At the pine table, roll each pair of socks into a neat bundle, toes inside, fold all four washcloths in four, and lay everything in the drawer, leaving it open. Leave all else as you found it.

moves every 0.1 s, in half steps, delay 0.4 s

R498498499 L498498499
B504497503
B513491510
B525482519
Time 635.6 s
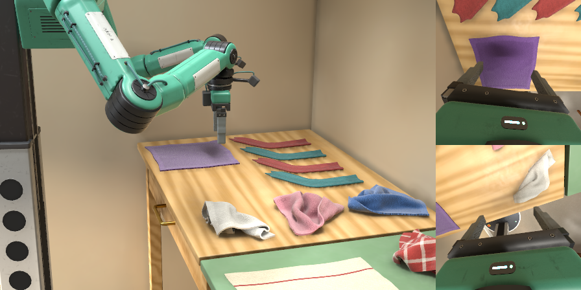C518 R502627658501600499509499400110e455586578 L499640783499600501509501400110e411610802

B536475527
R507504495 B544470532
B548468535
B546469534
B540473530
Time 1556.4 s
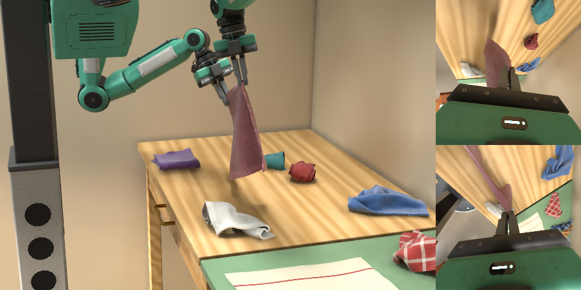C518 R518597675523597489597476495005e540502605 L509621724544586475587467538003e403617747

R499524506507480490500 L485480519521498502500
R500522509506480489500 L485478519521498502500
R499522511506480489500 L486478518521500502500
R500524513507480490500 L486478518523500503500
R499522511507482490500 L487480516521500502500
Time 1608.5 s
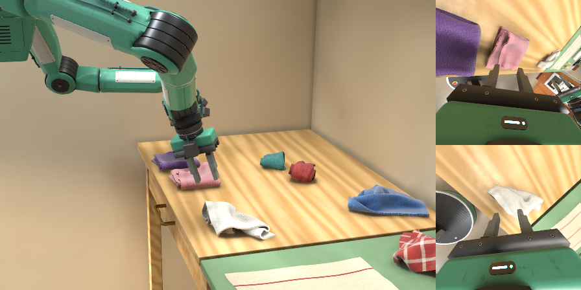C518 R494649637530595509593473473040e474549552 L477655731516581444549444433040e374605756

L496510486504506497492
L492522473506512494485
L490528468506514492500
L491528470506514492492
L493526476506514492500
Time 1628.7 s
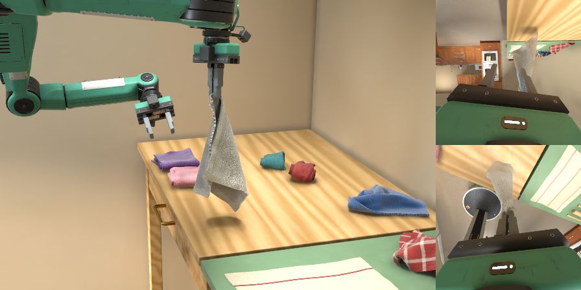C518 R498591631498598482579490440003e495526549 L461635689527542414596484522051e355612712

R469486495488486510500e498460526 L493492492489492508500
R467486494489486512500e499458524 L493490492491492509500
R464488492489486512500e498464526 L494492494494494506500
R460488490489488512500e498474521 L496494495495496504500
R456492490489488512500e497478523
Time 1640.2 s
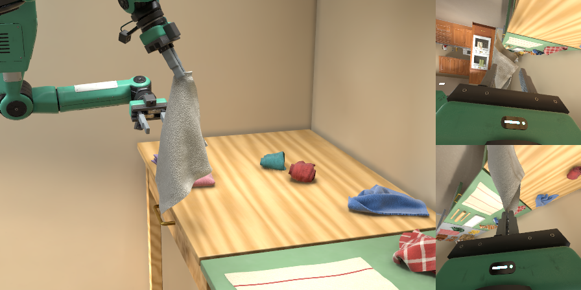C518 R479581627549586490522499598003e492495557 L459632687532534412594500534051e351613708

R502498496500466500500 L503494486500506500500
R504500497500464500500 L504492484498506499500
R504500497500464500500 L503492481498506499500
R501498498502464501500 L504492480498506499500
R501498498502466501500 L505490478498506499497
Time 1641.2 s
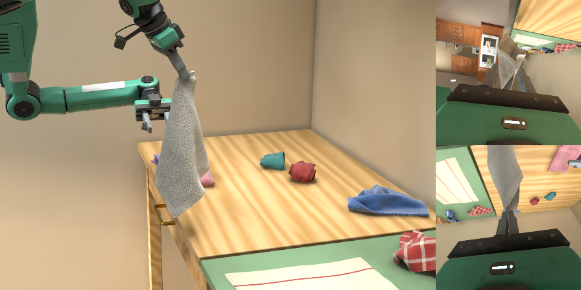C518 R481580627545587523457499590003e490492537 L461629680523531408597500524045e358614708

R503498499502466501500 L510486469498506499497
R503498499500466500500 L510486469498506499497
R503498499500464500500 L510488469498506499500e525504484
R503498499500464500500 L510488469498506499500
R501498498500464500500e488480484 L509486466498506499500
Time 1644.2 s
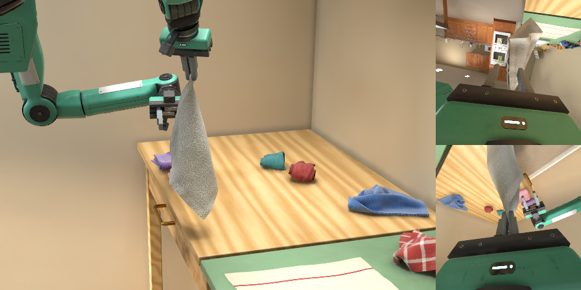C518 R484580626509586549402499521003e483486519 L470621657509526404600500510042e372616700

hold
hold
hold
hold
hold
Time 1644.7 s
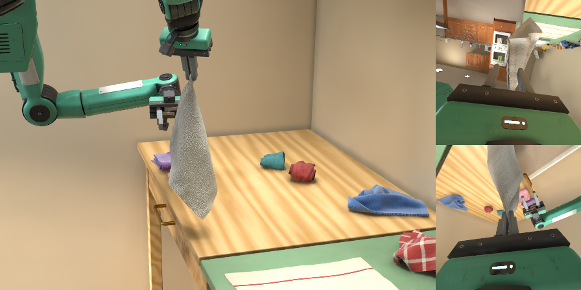C518 R484580626509586549402499521003e483486519 L470621657509526404600500510042e372616700

hold
L498500483500500500493
L498504465500500500488
L498504461
L498504465500500500494
L499504468
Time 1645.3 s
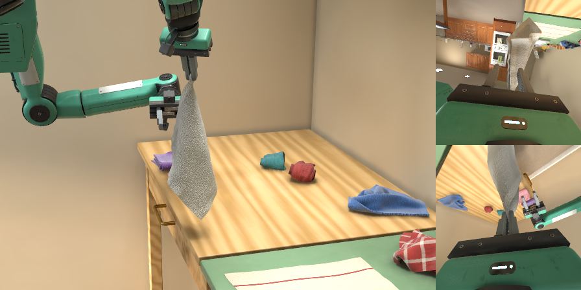C518 R484580626509586549402499521003e483486519 L470621656509526404600500510036e372616700

R497500501 L499504472
L499504477
L498504478
L499504481
L499502484
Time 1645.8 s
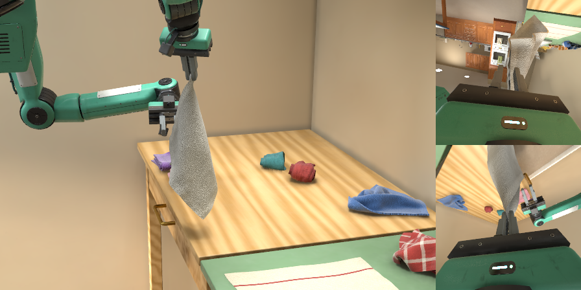C518 R484580626509586549402499521003e483486519 L470623647509526404600500509024e372617696

L499502486
L498502490
L498500495
hold
hold
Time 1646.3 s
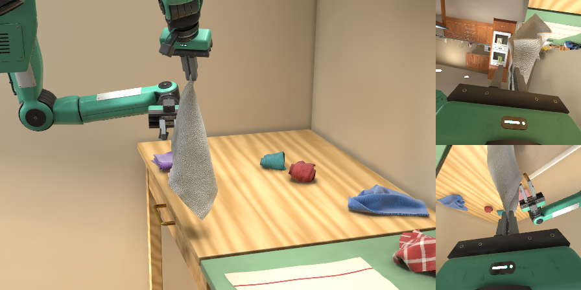C518 R484580626509586549402499521003e483486519 L470624642509526404600500509024e372618692

hold
hold
hold
hold
hold
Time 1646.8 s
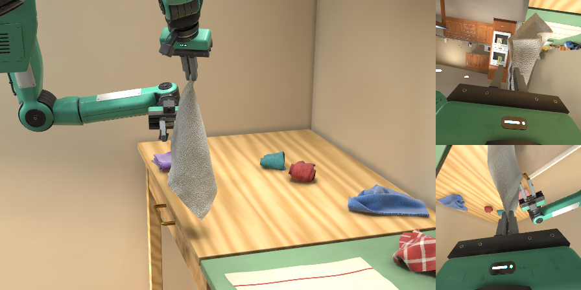C518 R484580626509586549402499521003e483486519 L470624641509526404600500509024e372618692

hold
L496500500
L492500498
L493500496
L494500494
L497500494
L497500494
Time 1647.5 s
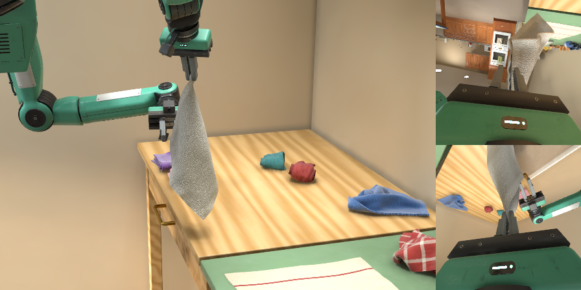C518 R484580626509586549402499521003e483486519 L470624641509526404600500509024e372618692

L498502492
L498502490
L497500489
L497500489
L496500491
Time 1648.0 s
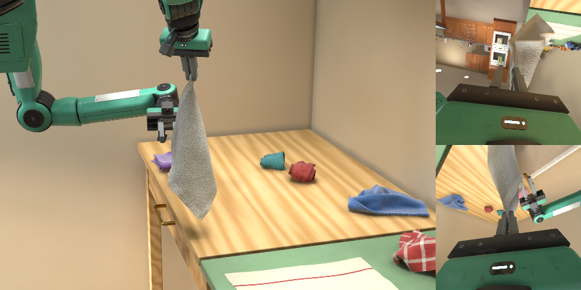C518 R484580626509586549402499521003e483486519 L469625640509526404600500509024e371618691

L496500491
L497502489
L498502487
L499502488
L498500490
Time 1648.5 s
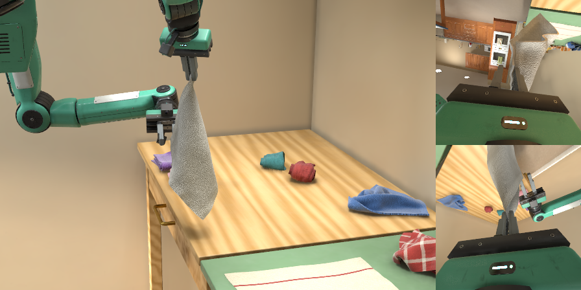C518 R484580626509586549402499521003e483486519 L469626637509526404600500509024e371618690

L498500495
hold
hold
hold
hold
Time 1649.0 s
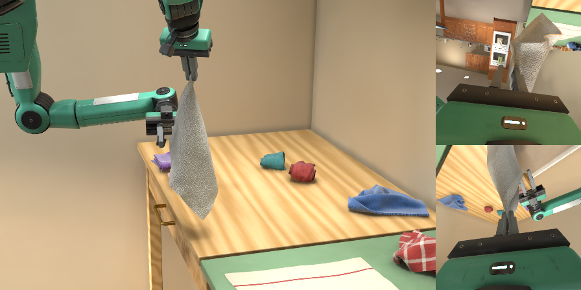C518 R484580626509586549402499521003e483486519 L469626634509526404600500509024e371619688

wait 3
L503498499500500500494
L507498499
L507498499498500499494
R497498501500498500500 L504498500
L504498500501500498497
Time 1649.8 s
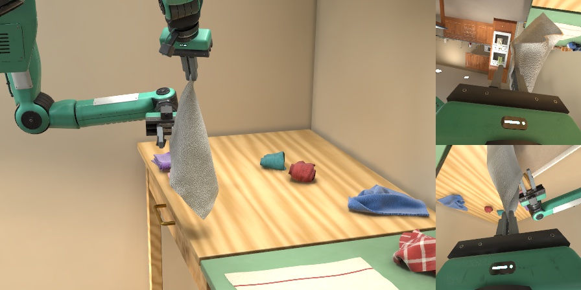C518 R484580626509586549402499521003e483486519 L469627634509526404600500509022e371619688

L503498499
L501500498500500500497
L500500500
hold
hold
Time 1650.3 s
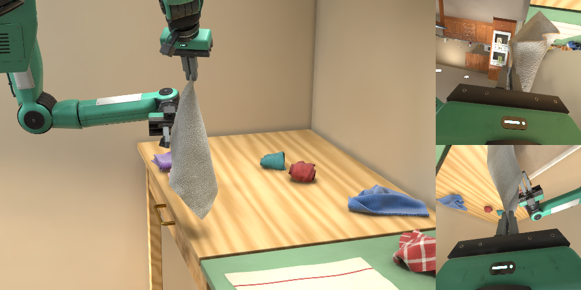C518 R484580626509586550402499520003e483486519 L472626634509526404600499509007e373618688

hold
hold
hold
R496500500504512502500 L493498510507496499500
R495504497506526506500 L490498519514494499500
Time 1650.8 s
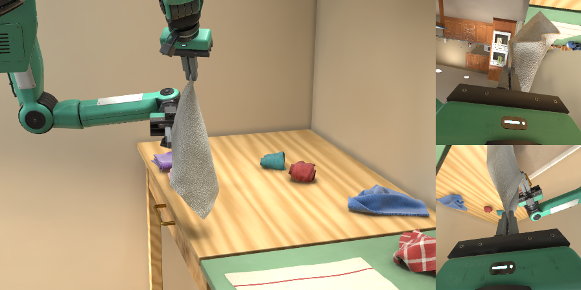C518 R484580626509586549402499520003e483486519 L472627634509526404600500509003e374618688

R493504496507530508500 L488498523517494498500
R492504498505530507500 L488498523514496499500e491500513
R494506499505530507500 L490498524514496499500
R494508499507530508500 L490498524517494498500
R495506497507530508500 L489496521517494498500
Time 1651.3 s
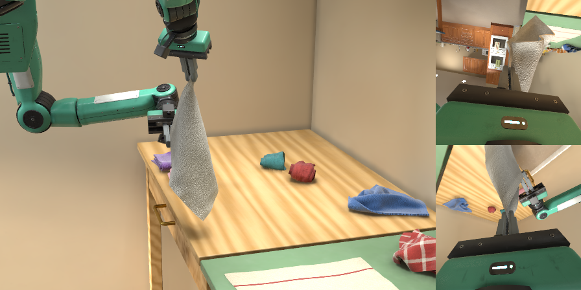C518 R484581626513585551406494534003e484489517 L471627637513534407599498513003e371618691

R493506496507530508500 L489496521514496499500
R492506498507530508500 L488496523514496499500
R492508498505530507500 L488496523517494498500
R494508499505530507500 L491496522517494498500
R494508499505530507500 L491496522516494499500
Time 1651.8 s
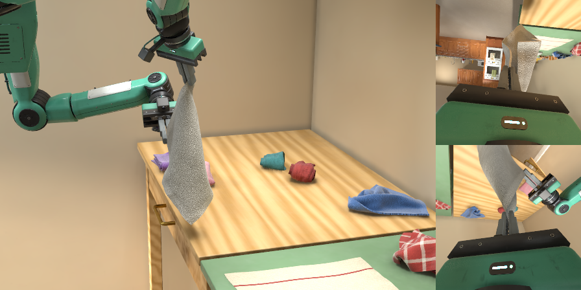C518 R483583625520584551420484558003e485498514 L468626643517547413599495516003e367618695

R492508498507530508500 L491496522516496499500
R492508498507530508500 L491496522515496497500
R492508498505530507500 L489494521515494497500
R492510498505528507500 L489494521517494498500
R491510500508528506500 L489494521516494499500
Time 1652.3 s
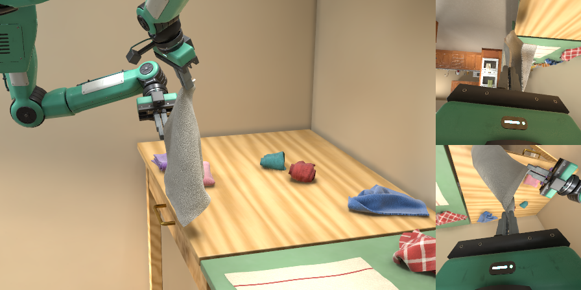C518 R482586625527583549440475576003e487506514 L466626649521559422598491520003e364616701

R493510501508530506500 L491494520516496499500
R494510499505530507500 L491494520517496498500
R492510498505530507500 L491492522517494498500
R491512500507530508500 L489492521514494499500
R490512502507530508500 L490492519514496499500
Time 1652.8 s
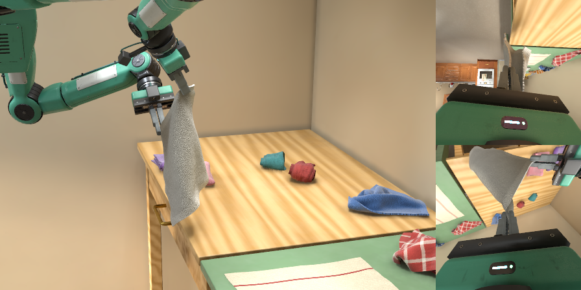C518 R480589625534582545465466587003e488514516 L463624655526570433596486523003e362615705

R491512500505530507500 L492492519517496498500
R491512500505530507500 L492490519517494498500
R491512500507528508500 L492492519517494498500
R491512500507528508500 L491492518517494498500
R490512502505530507500 L492490519516494499500
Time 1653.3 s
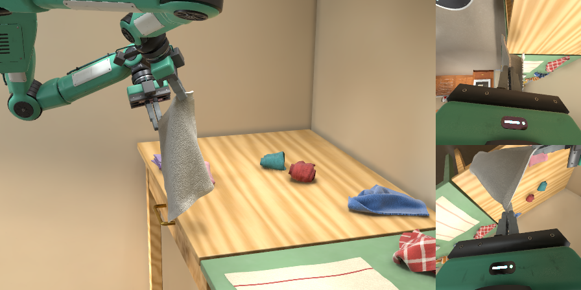C518 R479592625539583540494460591003e490522520 L462622661530579446595481525003e360614709

R492512502505530507500 L492490519514496499500
R492514502505530507500 L492490519515496497500
R490514502507530508500 L491490518517494498500
R490514502508530506500 L492490516516494499500
R490514502506530506500 L492488516517494498500
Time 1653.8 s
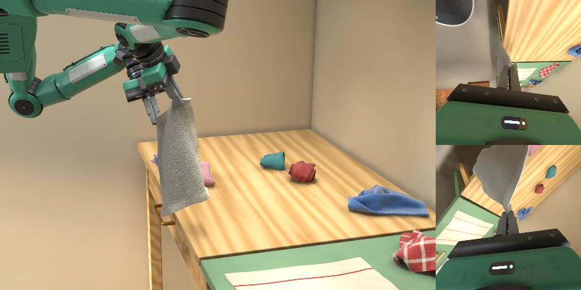C518 R477596625543584533522455587003e491530525 L460620666533585460594476526003e360612712

R489514503505528507500 L493490517517496498500
R489514503507528508500 L494490515517496498500
R489514503507530508500 L492488514516494499500
R491514504507530508500e500522518 L492488514514494499500
R489514503505530507500 L492488514515496497500
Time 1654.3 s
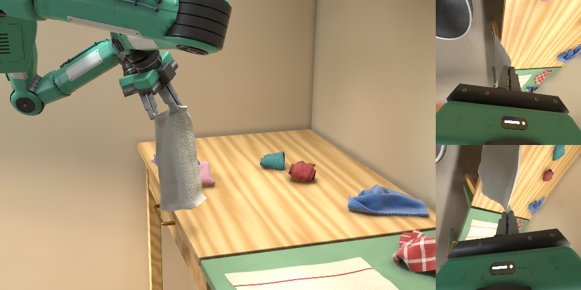C518 R475600626544586526545453576003e491537529 L458618670536590474592471527003e361611714

R489514503505530507500 L494488515517496498500
R488516505505530507500 L492488514516494499500
R490516506507528508500 L493488512516494499500
R488516505507528508500 L493488512517494498500
R490514506507530508500 L493488512517496498500
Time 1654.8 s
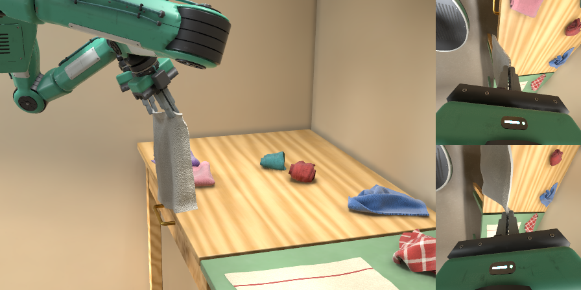C518 R473604627543588518570454555003e490546535 L457615675538592491590465526003e363610716

R490516506507530508500 L493488512517496498500
R490514506506528506500 L494488511514494499500e518494509
R492508502 L497492505510496498500
R496502500502506501500
L498500499500500500500
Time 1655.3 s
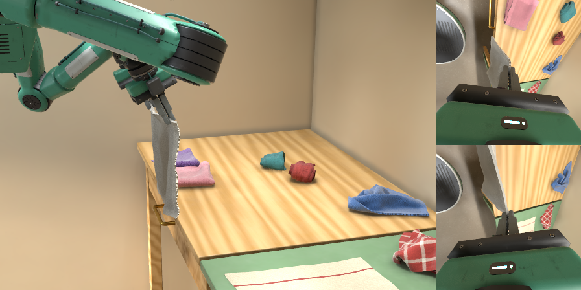C518 R471609629540591512585458531003e488554539 L455612679539592507589460524003e366609718

R498498499500500500500
hold
hold
hold
hold
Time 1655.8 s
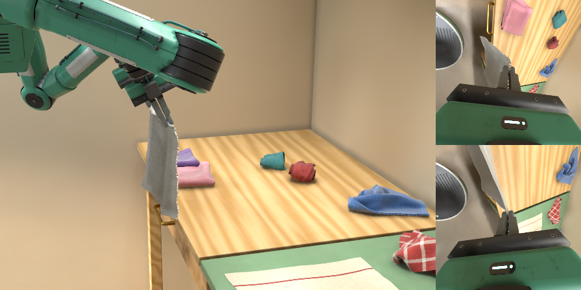C518 R470610630540591511588459524003e488557540 L455612680539591511588459525003e368609719

hold
hold
hold
hold
hold
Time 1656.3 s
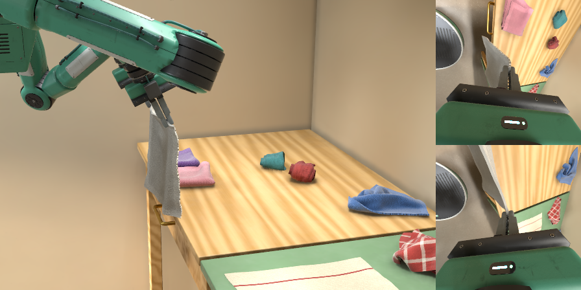C518 R470610630540591511588459524003e488556540 L455612680539591511588459525003e368609719

hold
hold
hold
hold
hold
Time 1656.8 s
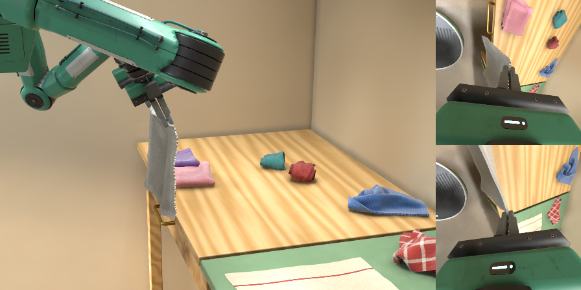C518 R470610630540591511588459524003e488556540 L455612680539591511588459525003e368609719

hold
R492514494 L490514497
R488530489 L487530495
R486534488500500500500 L487534495
R490532490 L490532497
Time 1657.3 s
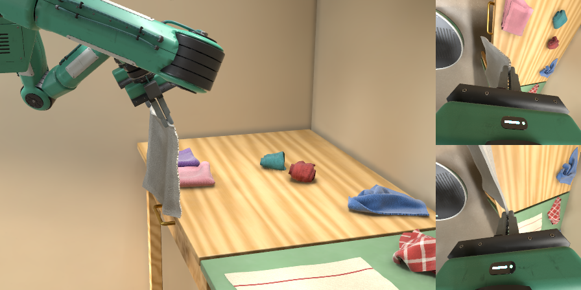C518 R470610630540591511588459524003e488556540 L455612680539591511588459525003e368609719

R495532493 L494532499500502500500
R500530496 L498530499
R505526498499500502500 L504526500
R512524502 L512524502499500502500e508500502
R527522505501500503500e503494499 L528522506e521500502
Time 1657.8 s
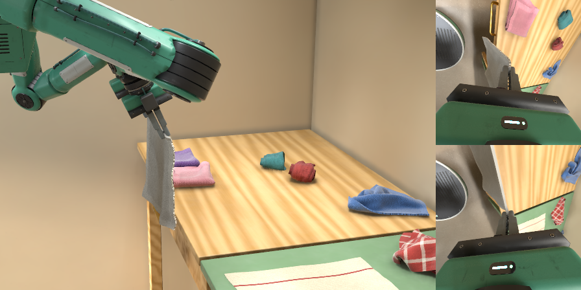C518 R468619628539591511588459524003e485561538 L453620679539591511588459524003e360609719

R541522508501500503500 L540520510499500502500e530500498
R551520511498500504500 L548520512499500502500e537502495
R552520514 L552518512499500502500e542502493
R550518513501500503500 L552518514499500502500e542500493
R548518512501500503500 L550518513501500503500e542498493
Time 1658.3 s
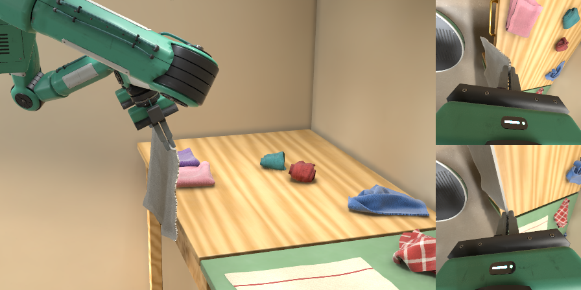C518 R474626629538592510589461524003e485561538 L459628681538592510589461524003e362609719

R548520512500500504500 L548520512500500504500
R548520512499500506500 L548520512500500504500
R548520512499500506500 L548520512498500504500
R548520512500500504500 L548520512498500504500
R548520512500500504500 L548520512499500506500
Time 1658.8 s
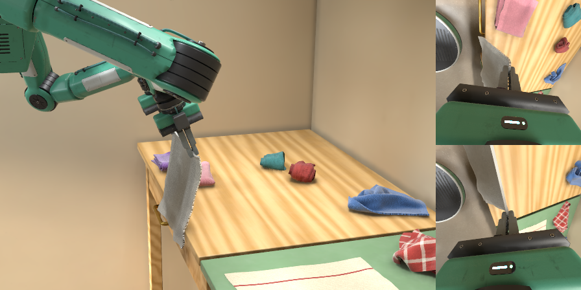C518 R488632633535593509590464525003e486560539 L473633685534594509590465524003e373609717

R548520512499500506500 L549520510499500506500e551492493
R548520512499500506500 L551520511500500504500
R548520512499500506500 L550522513498500504500
R548522512499500506500 L550522513497500505500
R548522512500500504500 L548520512499500506500
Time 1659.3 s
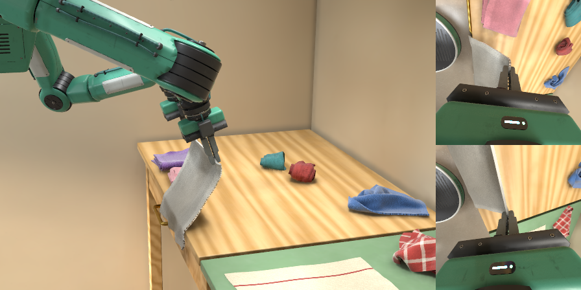C518 R501637637530595508592469526003e486561542 L485639688530595508592469525003e382609714

R546522511500500504500 L546520511500500504500
R544522510497500505500e500502538 L546522511500500504500
R542520511497500505500e499502540 L544522510497500505500
R542520511500500504500e496506541 L540522510499500506500
R537522511500500504500 L538522509500500504500
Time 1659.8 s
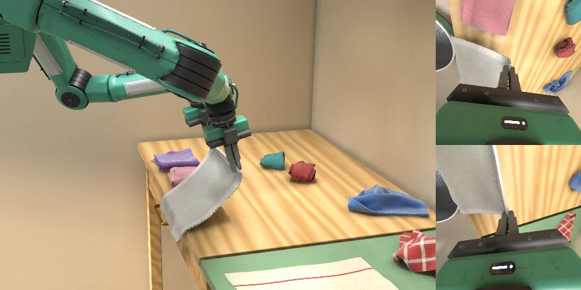C518 R514644641525597507593474526003e486562548 L499645692525597507593475525003e395606712

R536522508499502506500 L538520509500500504500
R535522507499502506500 L536520510497500505500
R530520507500500504500 L532520508497500505500
R518510505 L518512505
R504502500
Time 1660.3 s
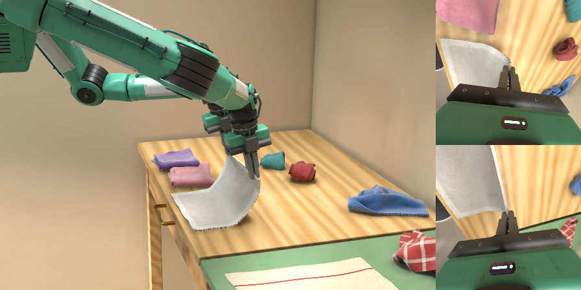C518 R527651644519598505595481526003e485564560 L512653695519598505595480526003e409602707

R496496498500500500500
R495496497
hold
hold
hold
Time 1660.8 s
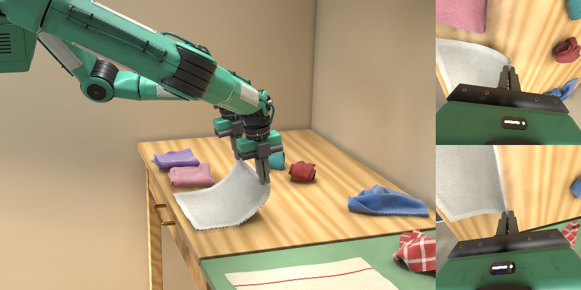C518 R532654645517598505595483526003e483565565 L517656696517598504595483526003e414599705

hold
R482496495500500491500 L480494494504500493500
R467492489502500483500 L462490491507500483500e448524522
R457492486504500480500 L452490488507500479500
R456492488507500479500 L454492489504500480500
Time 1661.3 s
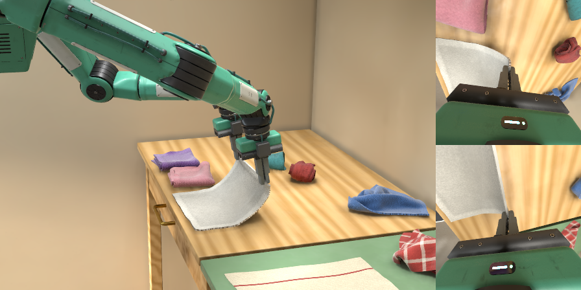C518 R532654645517598505595483526003e483565565 L517656696517599504595483526003e414599705

R456496488507500479500 L454496489504500480500
R457500486504500480500e499506472 L454498489506500480500
R455504487503500481500e496508478 L452502488506500480500
R452506488505500482500 L450508487505500482500
R450514487505500482500 L449514489505500482500
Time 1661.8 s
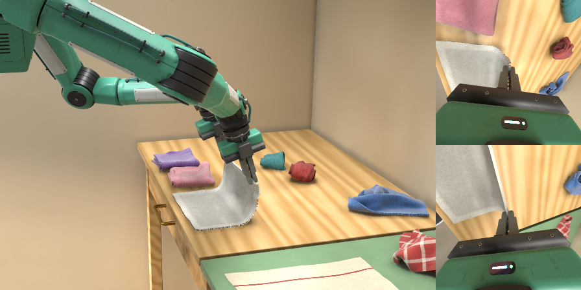C518 R522653643534594509590465525003e484566553 L506654694534594509590465525003e396607710

R448522486505500482500 L448520486504500484500
R450526487504500484500 L450524487504500484500e437510503
R453528486504500484500 L454528489504500484500e440506502
R455528487503500486500 L456530490503500486500e444506495
R456530488502500488500 L456532490504500488500e446506492
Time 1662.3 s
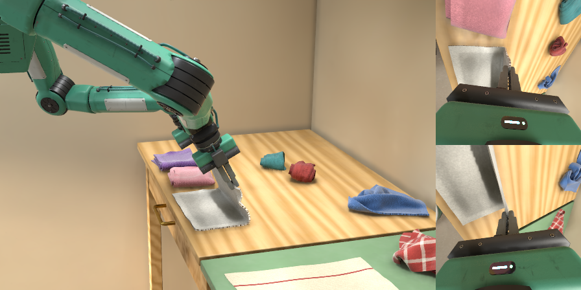C518 R509656639549586513583450523003e481571547 L493657690548587513584450522003e377612711

R461532488502500488500 L457532491504500488500e451506490
R463534489504500488500 L462534491504500488500e456506488
R469532490503500490500 L470532493503500490500e466504487
R477528492502500492500 L476528494502498492500e475504487
R482524495 L480524494e482504488
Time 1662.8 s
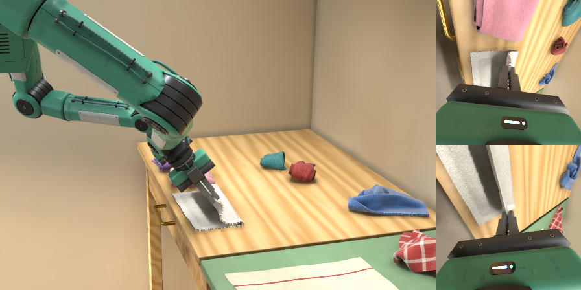C518 R497665636559579515576439521003e475580545 L481666688559579516577439520003e361613710

R482524495500500496500 L482524495502500496500
R487520495 L488520498
R489518494 L490518497501500498500
R495510497501498498500 L495510497501500498500
hold
